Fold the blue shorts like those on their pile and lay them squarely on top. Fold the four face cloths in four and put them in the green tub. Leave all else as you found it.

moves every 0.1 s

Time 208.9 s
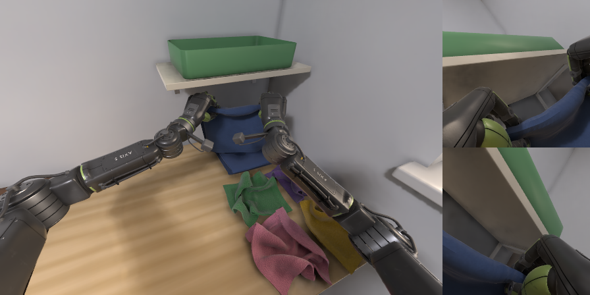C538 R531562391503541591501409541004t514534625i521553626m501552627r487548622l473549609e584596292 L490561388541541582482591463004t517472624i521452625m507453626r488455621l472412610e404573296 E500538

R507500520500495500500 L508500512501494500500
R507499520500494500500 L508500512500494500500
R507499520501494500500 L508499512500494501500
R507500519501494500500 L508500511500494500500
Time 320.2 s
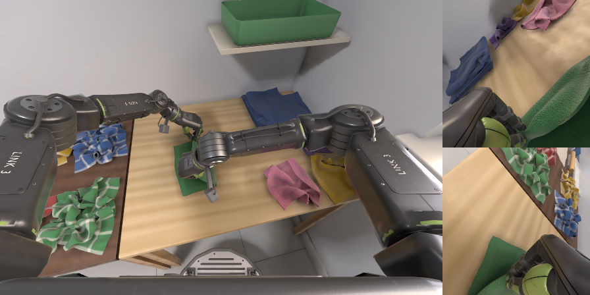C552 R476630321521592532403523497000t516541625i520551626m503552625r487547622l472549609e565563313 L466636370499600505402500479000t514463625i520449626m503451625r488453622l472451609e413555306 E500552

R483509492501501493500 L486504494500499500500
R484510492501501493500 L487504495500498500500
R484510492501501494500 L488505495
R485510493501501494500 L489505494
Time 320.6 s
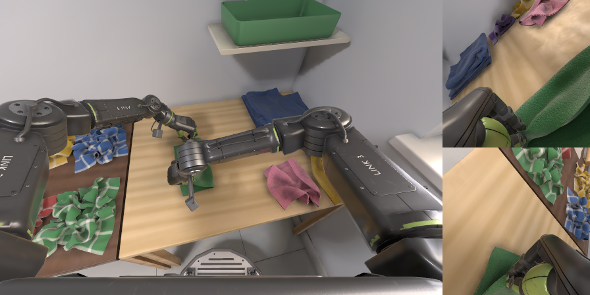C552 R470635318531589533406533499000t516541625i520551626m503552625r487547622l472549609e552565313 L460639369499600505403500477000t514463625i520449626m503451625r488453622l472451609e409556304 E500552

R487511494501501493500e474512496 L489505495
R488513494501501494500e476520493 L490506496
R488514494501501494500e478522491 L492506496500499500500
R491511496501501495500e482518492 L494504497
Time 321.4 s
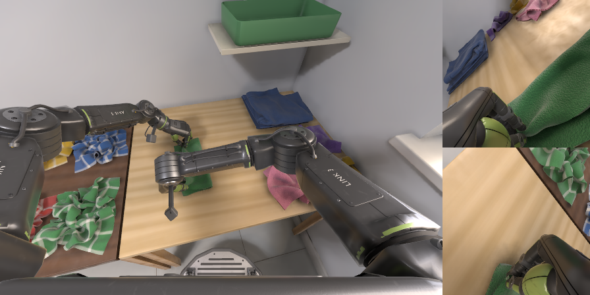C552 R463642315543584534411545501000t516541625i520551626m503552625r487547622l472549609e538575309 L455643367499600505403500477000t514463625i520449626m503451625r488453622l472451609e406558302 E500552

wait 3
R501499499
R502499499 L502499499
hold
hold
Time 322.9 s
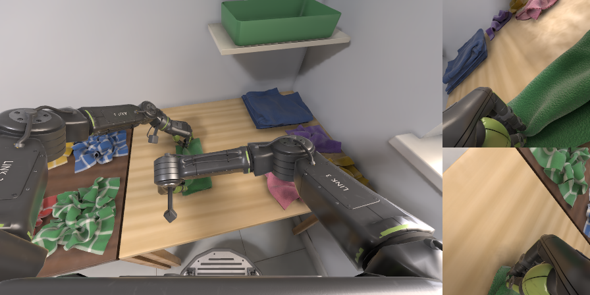C552 R463642314543584534411545501000t516541625i520551626m503552625r487547622l472549609e538580307 L456644367499600505403500476000t514463625i520449626m503451625r488453622l472451609e407559303 E500552

hold
hold
hold
Rt503529487i500486494m501494497r500502500l499502500e500505498 L500500499t504472488i499516493m501505497r499498500l500498500
R500498498t501511494i501499498m501504499r500507500l499507501 L498500499t502491496i500500499m501492500r499489501l498490501
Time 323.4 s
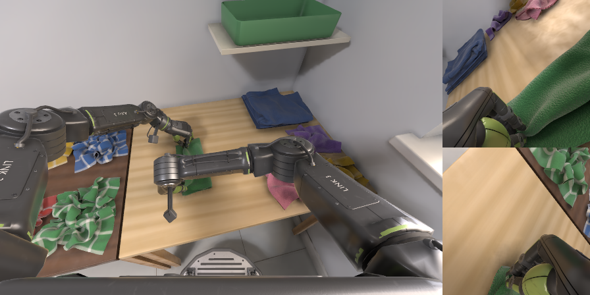C552 R463642314543584534411545501000t517542625i523551626m503552625r487548622l472550609e538581306 L456644367499600505403500477000t514463624i520448626m503450625r487452622l472450609e407559303 E500552

Rt499490499i500514500m501514501r500517501l499519501e500508496 L497499499t501513500i501484501m500476502r499478502l499478501
Rt498483499i498518500m500518500r500518500l500521500 L497499499t501521501i501477500m500475501r500478500l500477500
R500499499t499478500i498516499m500517500l501515499e500509495 L497500499t501523501i500477499m501478500
Rt500485500i498513498m500512499r500508499e499509495 L498499499t500512500i500480497m502486498r501492499l501492499
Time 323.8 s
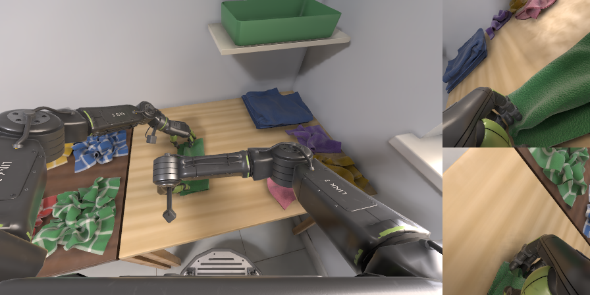C552 R462642314543584534411545501030t515525624i521569625m504570625r487566622l472571610e538584305 L455644367499600505403500477042t515482625i521426626m504424625r487429622l472426610e406560302 E500552

R500499498t500494500i498509498r500506500l501503499 L498499498t500503499i500487497m502491498r501493499l501494499
Rt500500501e499507496 L498498498i500492498m501495499
Ri499503500 L498498499i500501501m500499501r500497500
R500499498i500500501m501499501 L498498499i500506502m499504501
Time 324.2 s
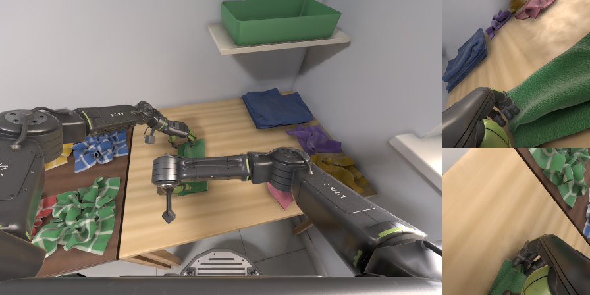C552 R462642314543584534411545501038t515523625i520576624m504575625r487571622l473573609e538587303 L454644367499600505403500477050t515483624i521418624m505418624r488423622l472421609e405559302 E500552

Rt500501500i500499501m501498501 L497499498m499505501
R500498499i501497501m501497500 L497499498
R500498499i500497501m500496500 L498499499i500503500
R500498498i500497501m500496500 L498499499m500501500
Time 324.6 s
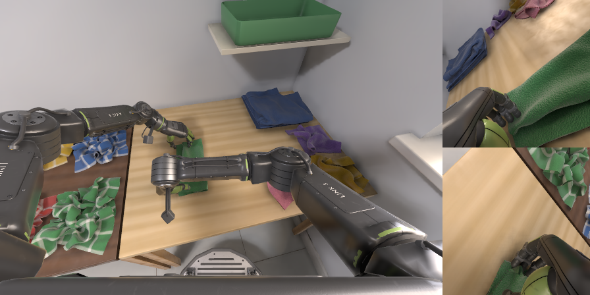C552 R462642314543584534411545501034t515523625i521572625m504573625r487571622l473573609e538587303 L452644367499600505403500477045t515483624i521423625m504423625r487423622l472421609e405560301 E500552

Ri500498501 L498499498
Ri500498501m500497500 L498498498m500501500
R500499499i501499500 L499498499
hold
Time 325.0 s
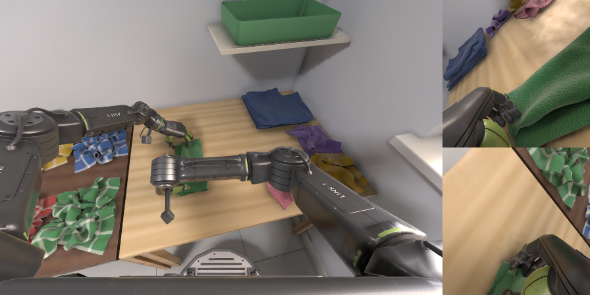C552 R461642313543584534411545501032t515523625i521570626m504570626r487571622l473573609e538587303 L451644367499600505403500476044t515483624i521424625m504424625r487423622l472421609e404559301 E500552

L501499499
Rm500501500
hold
hold
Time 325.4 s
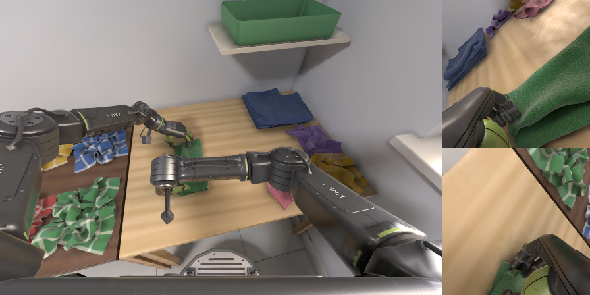C552 R461642313543584534411545501032t515523625i521570626m504570626r487571622l473573609e538587303 L451644367499600505403500477044t515483624i521424625m504424625r487423622l472421609e404560301 E500552

R498495497500500501500 L500494499
R495492496500499502500 L500488499
R494488495500499504500 L498481498
R495484494500499505500 L496478498500499500500
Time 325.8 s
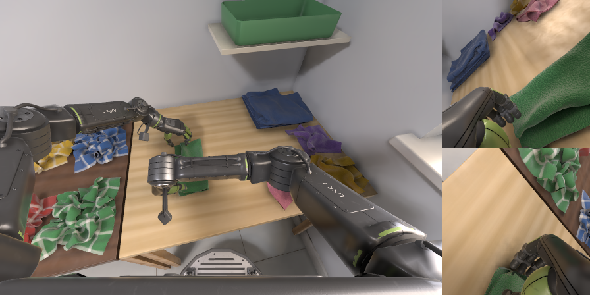C552 R459638312539586534409541500032t515523625i521570626m504570626r487571622l473573609e537586303 L450638366499600505403500476044t515483624i521424625m504424625r487423622l472421609e402556300 E500552

R499482495500501507500 L495477498501497499500e490484495
R502482496499503509500 L493478497501495497500e488486494
R506481497499503509500 L490478496501494497500
R508480498500503509500 L488479496501494497500i500499500
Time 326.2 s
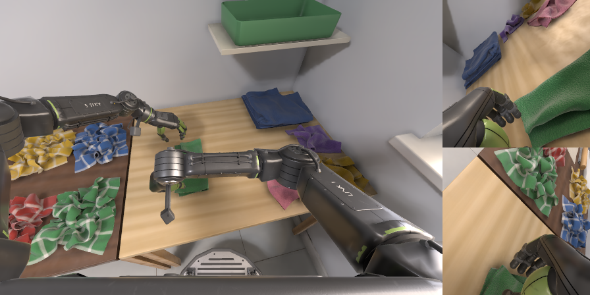C552 R460630311529590532404529503032t515523625i521570626m504570626r487571622l473573609e543586304 L447629366502600507405504469044t515483624i521424625m504424625r487423622l472421609e397550297 E500552

R511480498500504509500 L485481495500494497500
R513480498500503508500 L484482495500494497500
R513483499500502507500 L486485495501495498500
R511487500500502505500 L489489496501496498500
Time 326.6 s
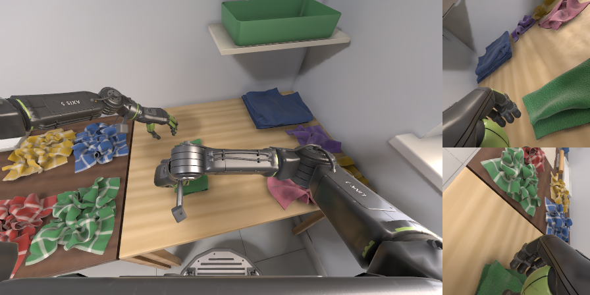C552 R464623311519593531402517507032t515523625i521570626m504570626r487571622l473573609e552587305 L440623364506599509408509462044t515483624i521423625m504424625r487423622l472421609e390546291 E500552

R507493500 L495494497
hold
hold
hold
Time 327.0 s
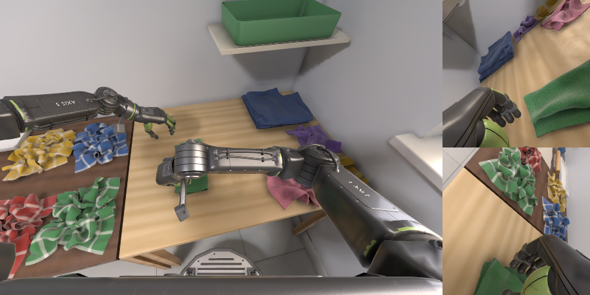C552 R465622311518594530402517508032t515523625i521570626m504570626r487571622l473573609e554587305 L439622364507599509409509461044t515483624i521423625m504424625r487423622l472421609e388545289 E500552

R507497500499503502500t500495500i500505500m500505500r500505500l500505500 L498499493500499499500t500505500i500495500m500494500r500494500l501496500
R515494502498506503500t500483500i500517500m500514500r500516500l500516500 L496499487500498498500
R524491505498509504500t500477500i500523500m500521500r501518501l500522498 L494499480501496497500l500496500
R529489507498511506500m500519500r500515500 L494499475501495495500l500497500
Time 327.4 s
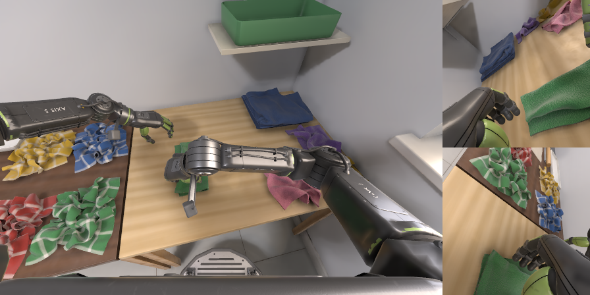C552 R472620313516595526402512518067t515506625i521589626m504587626r488587623l472592608e560587304 L437622357510599510411513457054t515487624i521419625m504418625r487418622l473417609e384545285 E500552

R531490508497512507500r500511499 L494499473501495494500
R530490509497512506500r500506499 L496500473501495494500l500499500
R529491510497512506500 L499501473501494495500
R529492510497512506500 L501501473501494495500
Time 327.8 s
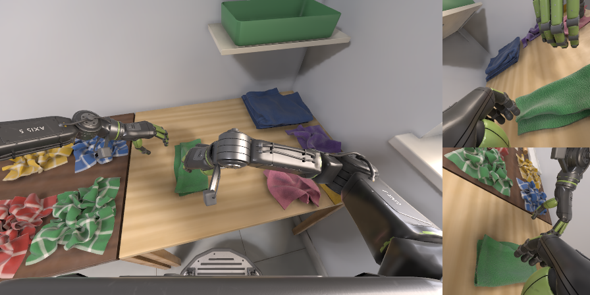C551 R484616317511598519406503535080t515500625i521594626m504594626r488595622l472596607e574589301 L436623346517598513416521450055t515488624i521419625m504418625r487417622l473416609e376546273 E500552

R529493510498513506500 L503501473501495494500
R528494509499513506500 L505502473501495494500
R527495510500513505500 L508504471502494495500
R527495512500513505500 L511506468503493496500
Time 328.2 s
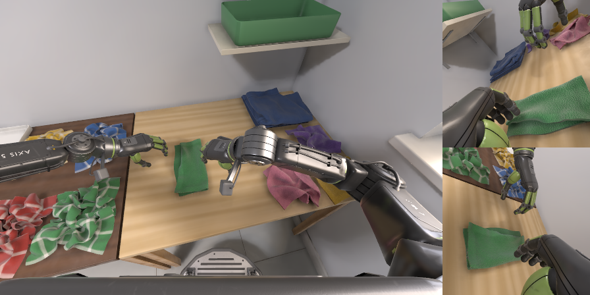C551 R496614322506599516415496553080t515500625i521594626m504594626r488595622l472596607e586590296 L439625334524596518423530444055t515488624i521419625m504418625r487417622l473416609e370548263 E500552

R527495514500513505500 L514509467504493496500
R527496514501513505500 L517511468504494495500
R525497514501513505500e519497488 L518513471503494495500
R523497514501514505500 L517514475503493496500
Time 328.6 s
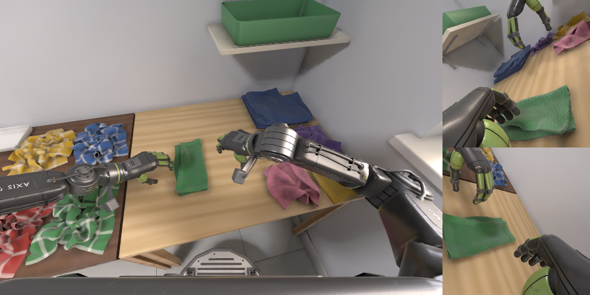C551 R507612329501599515428490569080t515500625i521594626m504594626r488595622l472596607e595589290 L446630322528593526431538438055t515488624i521419625m504418625r487417622l473416609e368553255 E500552

R520497513501514505500 L516515484503494496500
R518498511501513506500 L514515492503495496500
R516499510500513506500 L514516498503497496500
R514500508499512506500 L514517502
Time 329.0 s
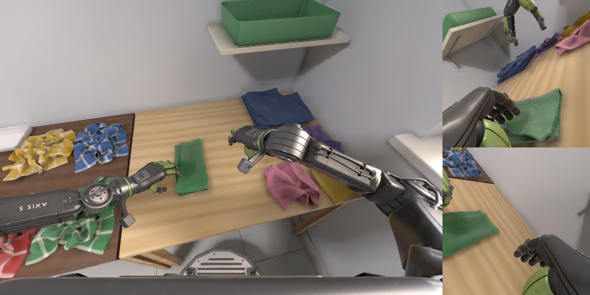C551 R513612334495599516445484582080t515500625i521594626m504594626r488595622l472596607e600590286 L452637320531590531437544436055t515488624i521419625m504418625r487417622l473416609e369563254 E500552

R510500506499510505500 L510515504501500499500
R506499504499507504500 L507510504501500499500
R503499501500504502500 L504505501
hold
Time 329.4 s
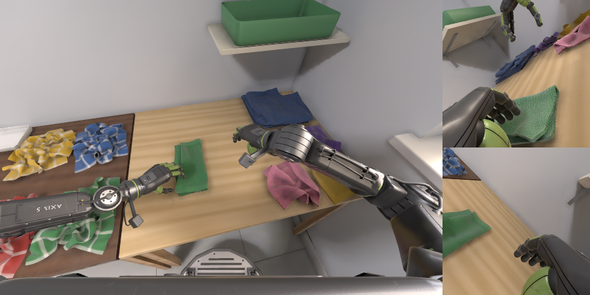C551 R515612336492598515453482587080t515500625i521594626m504594626r488595622l472596607e601591283 L454641322532589532438545436055t515488624i521419625m504418625r487417622l473416609e371569257 E500552

L501499499
hold
hold
L503499500
L507499499
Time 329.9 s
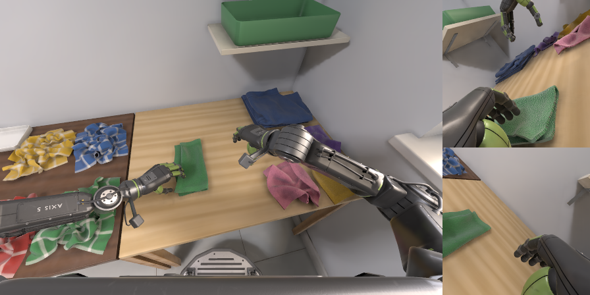C551 R515612336492598516453482586080t515500625i521594626m504594626r488595622l472596607e601591283 L455642322532589532438545436055t515488624i521419625m504418625r487417622l473416609e371569257 E500552

L510499500
L513500500
L514499501
L513499502
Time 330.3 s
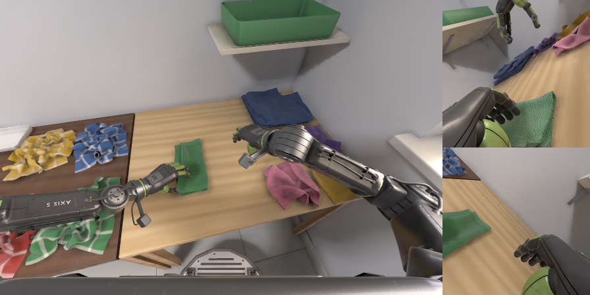C551 R515612336492598516453483586080t515500625i521594626m504594626r488595622l472596607e601591283 L459642322532589532438545436055t515488624i521419625m504418625r487417622l473416609e373570262 E500552

L512499504
L511499505
L511499507
L511499508
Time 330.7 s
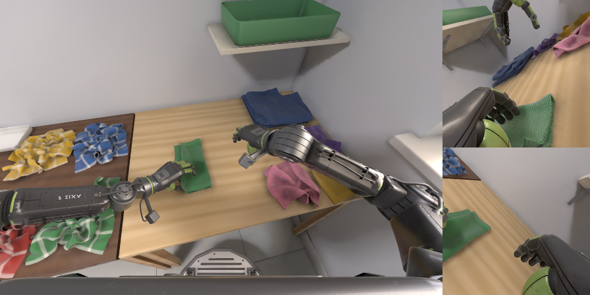C551 R515612336492598516453482586080t515500625i521594626m504594626r488595622l472596607e601591283 L464642325532589532438545436055t515488624i521419625m504418625r487417622l473416609e375571267 E500552

L509498507
L506498506
hold
L501499500
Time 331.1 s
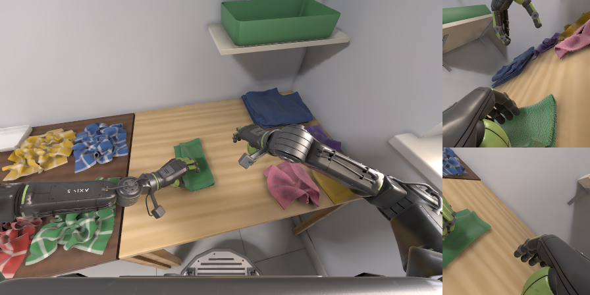C551 R515612336492598516453482586080t515500625i521594626m504594626r488595622l472596607e601591283 L467642328532589532438545436055t515488624i521419625m504418625r487417622l473416609e377571270 E500552

hold
hold
L501497500
L502495501
L503494502
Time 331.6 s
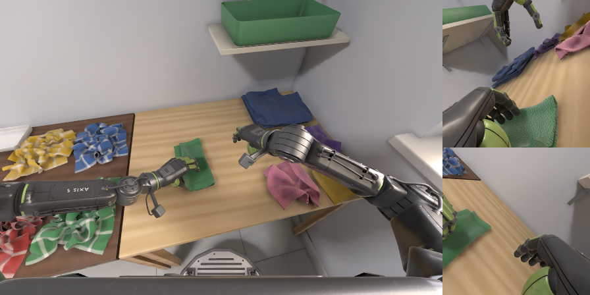C551 R515612336492598516453482586080t515500625i521594626m504594626r488595622l472596607e601591283 L467641328532589532438545436055t515488624i521419625m504418625r487417622l473416609e377571271 E500552

L504494503
L504496504e503495508
L505498504
L505499504
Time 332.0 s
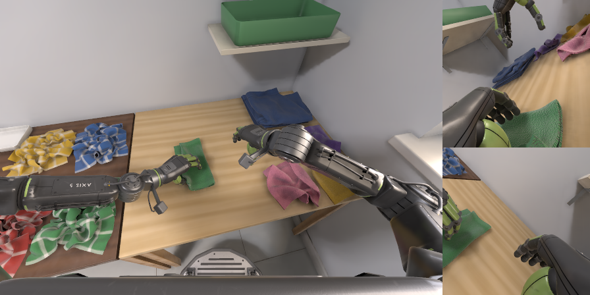C551 R515612336492598516453482586080t515500625i521594626m504594626r488595622l472596607e601591283 L469639330532589532438545436055t515488624i521419625m504418625r487417622l473416609e378569273 E500552

L506499505
L507500505
L507500505
L506500504
